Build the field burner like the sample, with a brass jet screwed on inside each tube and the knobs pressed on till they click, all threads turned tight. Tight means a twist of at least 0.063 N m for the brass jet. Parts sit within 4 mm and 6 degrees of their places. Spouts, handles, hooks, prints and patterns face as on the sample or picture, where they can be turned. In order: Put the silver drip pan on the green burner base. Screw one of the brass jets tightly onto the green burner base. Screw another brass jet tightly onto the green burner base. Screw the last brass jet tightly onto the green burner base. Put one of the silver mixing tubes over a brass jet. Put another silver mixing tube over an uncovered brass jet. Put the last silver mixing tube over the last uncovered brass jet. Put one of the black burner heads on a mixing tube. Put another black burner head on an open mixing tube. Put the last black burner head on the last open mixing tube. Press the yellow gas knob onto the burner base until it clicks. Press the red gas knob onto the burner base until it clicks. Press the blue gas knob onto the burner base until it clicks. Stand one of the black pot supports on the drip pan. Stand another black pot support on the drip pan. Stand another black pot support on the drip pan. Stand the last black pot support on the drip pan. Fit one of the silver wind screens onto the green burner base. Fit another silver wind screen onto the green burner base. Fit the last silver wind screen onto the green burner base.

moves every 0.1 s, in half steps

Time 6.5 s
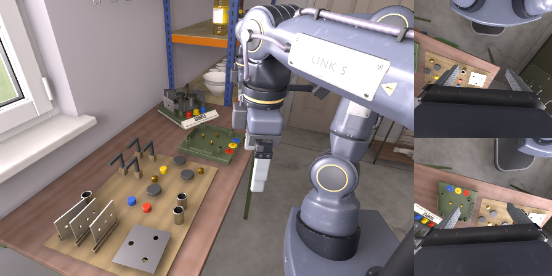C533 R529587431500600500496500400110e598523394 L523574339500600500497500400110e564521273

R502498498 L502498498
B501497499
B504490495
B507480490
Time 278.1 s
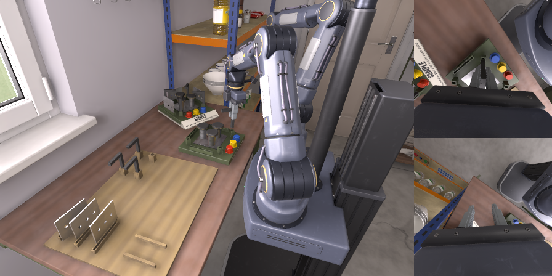C533 R574594540500600500530500404040e603522468 L529626486500600500537500407011e544535415

L500506496
hold
L502502498
hold
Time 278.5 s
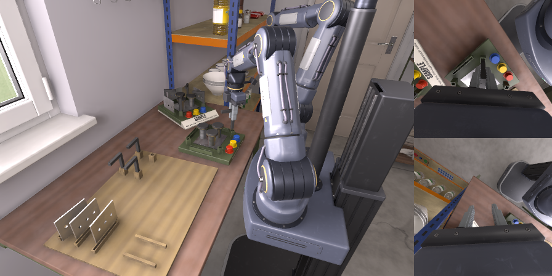C533 R574594540500600500530500404040e603522468 L529627485500600500538499407011e544536416

hold
L500498498
hold
hold
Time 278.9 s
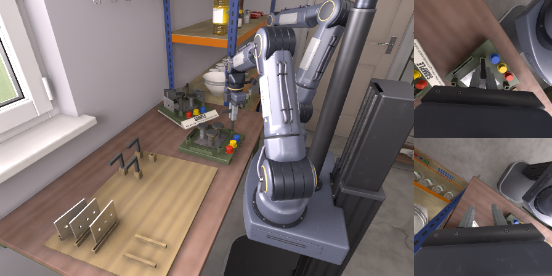C533 R574595540500600500530500404040e603522468 L529627485500600500538500407011e544536416

L502500498502500500500
L502502498
L502504498502500498500
L502506498
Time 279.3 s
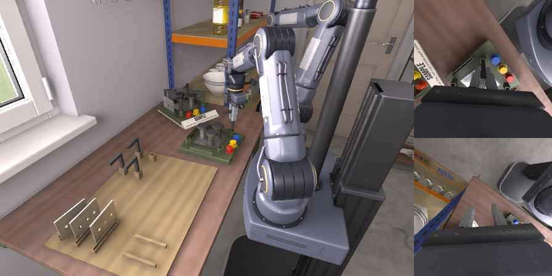C533 R574594540500600500530500404040e603522468 L529628486501600501538500407011e543536416

L502506498
L502504498
L502504498
L500506498
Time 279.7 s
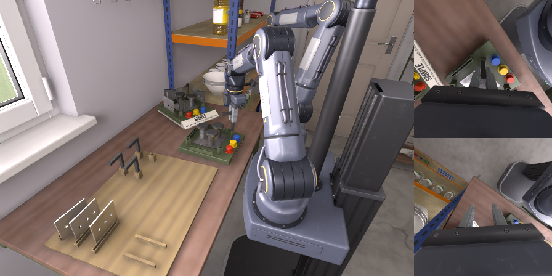C533 R574594540500600500530500404040e603522468 L529629486501600501538500407011e543536416

L500508498
L500508498
L502508498
L502508498
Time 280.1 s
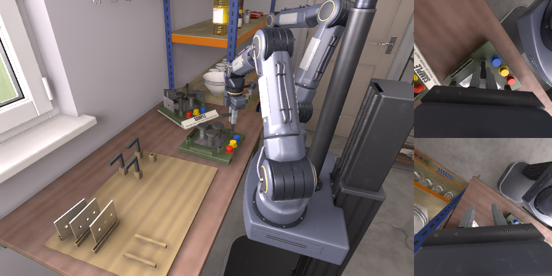C533 R574594540500600500530500404040e603522468 L529632486501600501538500407011e543537417

L500508498
L500508498
L500508498
L502508498
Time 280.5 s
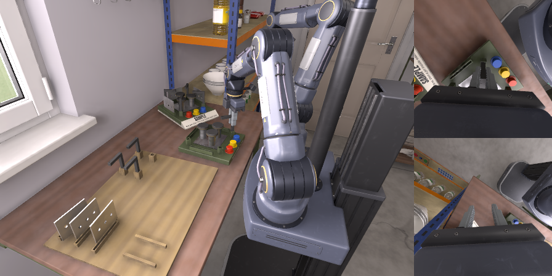C533 R574594540500600500530500404040e603522468 L529634486501600501538500407011e543537418

L502508498
L500510498
L500510498
L500508498
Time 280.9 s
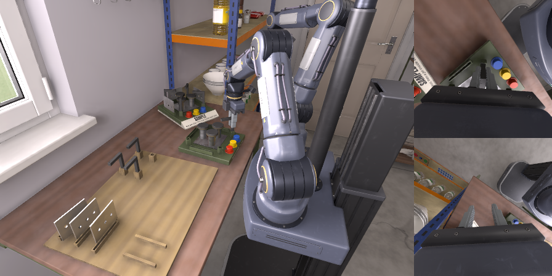C533 R574594540500600500530500404040e603522468 L529636486501600501538500407011e543538419

L502506498
hold
L500498498
hold
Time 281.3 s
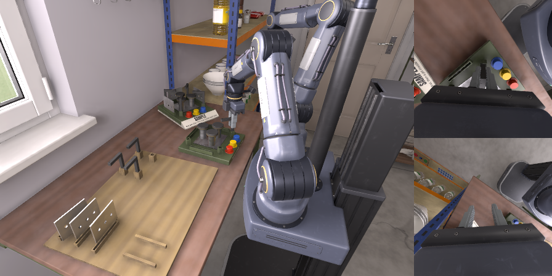C533 R574595540500600500530500404040e603522468 L529637486501600501538500407011e543538419

hold
hold
hold
hold
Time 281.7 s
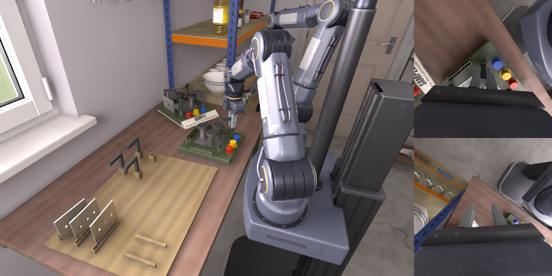C533 R574595540500600500530500404040e603522468 L529637486501600501538500407011e543538419

L502498498500500500510
L502498498500500502507
hold
hold
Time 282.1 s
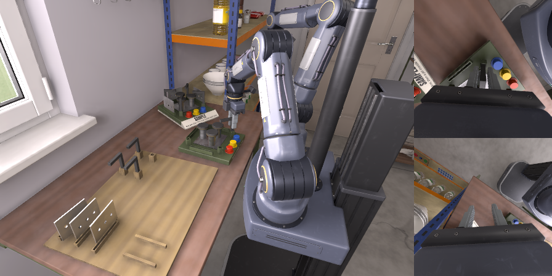C533 R574594540500600500530500404040e603522468 L529636486501600500538500407021e543538419

L500498496
L500486496
L500468498
L498440496500496500500
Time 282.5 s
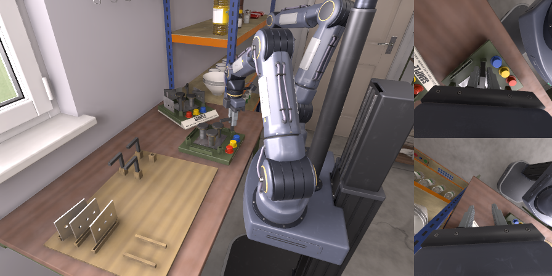C533 R574595540500600500530500404040e603522468 L529632486501600500538500407018e543537418

L494416492500490500500
L479412481500482498500
L461420470502476498500
L440448455500476500500
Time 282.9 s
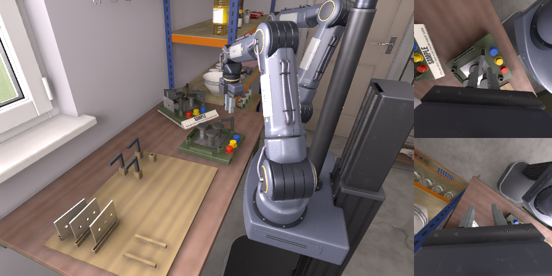C533 R574594540500600500530500404040e603522468 L523615481501600502550501414018e543532410

L427474443500478500509
L419494438500478500500
L415502436500478500500
L415506436500480500500
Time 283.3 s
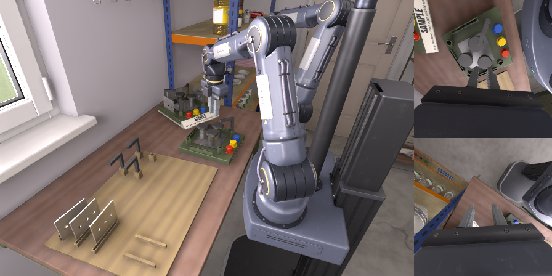C533 R574594540500600500530500404040e603522468 L506614468501600502564500423021e537528401

L417508436500482500500
L415508436500482500500
L417506436500480500500
L419506438500480500500
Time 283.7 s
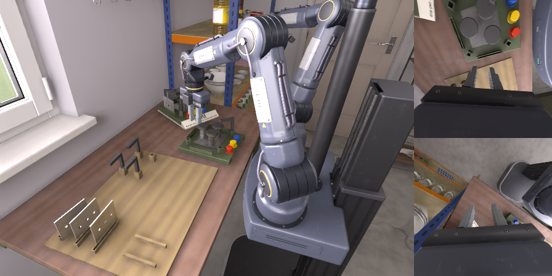C533 R574595540500600500530500404040e603522468 L488615455502600502574500433027e531527395

L417506436500480500500
L415506436500480500500
L415506436500480502500
L417508436500482502500
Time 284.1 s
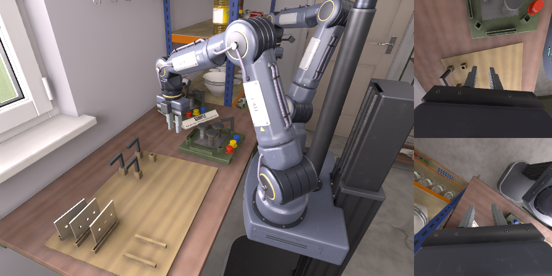C533 R574595540500600500530500404040e603522468 L470617441501600502583500444027e524528391

L417508436500482500500
L415508434500480500500
L417506436500480500500
L419506438500480500500
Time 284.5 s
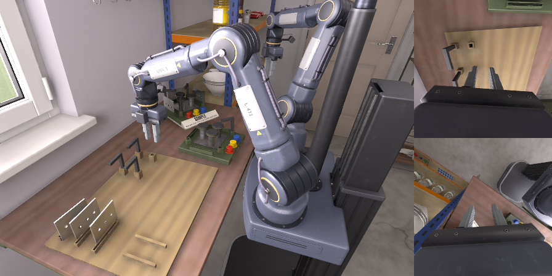C533 R574594540500600500530500404040e603522468 L452619428501600502590500456027e515531389

L423506441500482500500
L438512451500484502500
L456520464500486502500
L477524479500490500500
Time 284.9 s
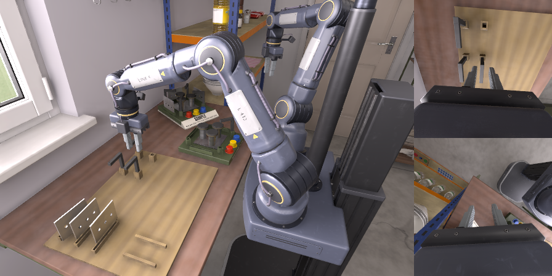C533 R574594540500600500530500404040e603522468 L440622419501600502594500467027e508535388

L492524492
L500516498
hold
L502500498
